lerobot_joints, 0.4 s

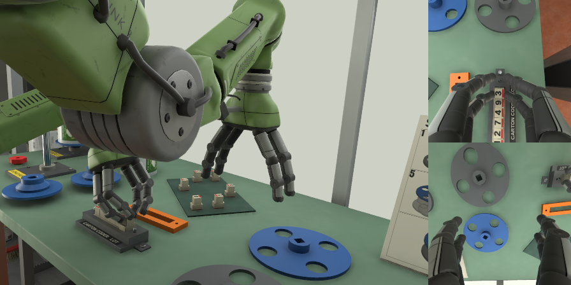R joints -14 -51 90 77 112 157 36, 366 -127 153, 0 0 -100, 0 100 0, 126, tips 18 -74 147, 18 74 147, -18 74 147, -18 -74 147. L joints -5 -32 13 131 159 134 145, 271 63 62, 2 -47 -88, -100 0 -2, 12, tips 18 14 147, 18 -14 147, -18 -15 147, -18 15 147. Torso joints 731. Base. Camera -105 -446 335, 75 63 -21, 65 -76 5
{"right_j1.pos": -13.8, "right_j2.pos": -50.7, "right_j3.pos": 90.1, "right_j4.pos": 76.6, "right_j5.pos": 112.3, "right_j6.pos": 156.9, "right_j7.pos": 36.1, "right_grip.pos": 100, "right_thumb_x.pos": 18.4, "right_thumb_y.pos": -73.9, "right_thumb_z.pos": 146.7, "right_index_x.pos": 18.4, "right_index_y.pos": 73.7, "right_index_z.pos": 146.7, "right_middle_x.pos": -18.4, "right_middle_y.pos": 73.7, "right_middle_z.pos": 146.7, "right_ring_x.pos": -18.4, "right_ring_y.pos": -73.7, "right_ring_z.pos": 146.7, "left_j1.pos": -5.3, "left_j2.pos": -31.8, "left_j3.pos": 12.5, "left_j4.pos": 131.2, "left_j5.pos": 159.0, "left_j6.pos": 134.2, "left_j7.pos": 144.9, "left_grip.pos": 10, "left_thumb_x.pos": 18.4, "left_thumb_y.pos": 14.2, "left_thumb_z.pos": 146.6, "left_index_x.pos": 18.4, "left_index_y.pos": -14.0, "left_index_z.pos": 146.5, "left_middle_x.pos": -18.4, "left_middle_y.pos": -14.8, "left_middle_z.pos": 146.7, "left_ring_x.pos": -18.4, "left_ring_y.pos": 14.7, "left_ring_z.pos": 146.9, "t1.pos": 731.0, "forward.pos": 0.0, "left.pos": 0.0, "turn_left.pos": 0.0}

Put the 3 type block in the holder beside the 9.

{"right_j1.pos": -13.8, "right_j2.pos": -50.7, "right_j3.pos": 90.1, "right_j4.pos": 76.6, "right_j5.pos": 112.3, "right_j6.pos": 156.9, "right_j7.pos": 36.1, "right_grip.pos": 100, "right_thumb_x.pos": 18.4, "right_thumb_y.pos": -73.8, "right_thumb_z.pos": 146.7, "right_index_x.pos": 18.4, "right_index_y.pos": 73.6, "right_index_z.pos": 146.7, "right_middle_x.pos": -18.4, "right_middle_y.pos": 73.6, "right_middle_z.pos": 146.7, "right_ring_x.pos": -18.4, "right_ring_y.pos": -73.6, "right_ring_z.pos": 146.7, "left_j1.pos": -5.1, "left_j2.pos": -31.7, "left_j3.pos": 11.3, "left_j4.pos": 130.5, "left_j5.pos": 160.6, "left_j6.pos": 131.5, "left_j7.pos": 145.7, "left_grip.pos": 10, "left_thumb_x.pos": 18.4, "left_thumb_y.pos": 13.6, "left_thumb_z.pos": 146.1, "left_index_x.pos": 18.4, "left_index_y.pos": -14.3, "left_index_z.pos": 146.6, "left_middle_x.pos": -18.4, "left_middle_y.pos": -3.4, "left_middle_z.pos": 142.7, "left_ring_x.pos": -18.4, "left_ring_y.pos": 4.5, "left_ring_z.pos": 143.4, "t1.pos": 731.0, "forward.pos": 0.0, "left.pos": 0.1, "turn_left.pos": 0.0}
